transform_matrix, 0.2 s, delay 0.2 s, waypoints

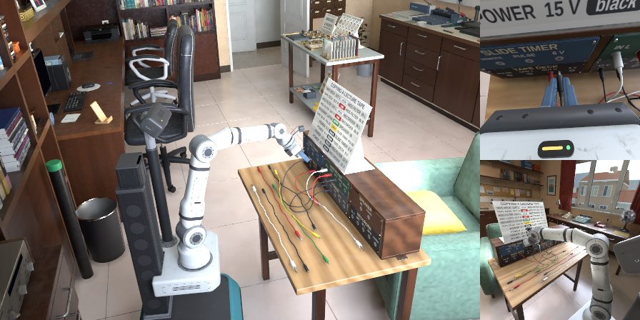R 630 238 886, 63 12 -77, 17 -98 -1, 10. Camera 257 -1567 1862, 3 88 -47, 100 -7 -7
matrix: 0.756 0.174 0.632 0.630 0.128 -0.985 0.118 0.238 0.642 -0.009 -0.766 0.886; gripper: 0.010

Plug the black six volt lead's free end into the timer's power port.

matrix: 0.756 0.169 0.633 0.643 0.124 -0.986 0.115 0.239 0.643 -0.008 -0.766 0.882; gripper: 0.000
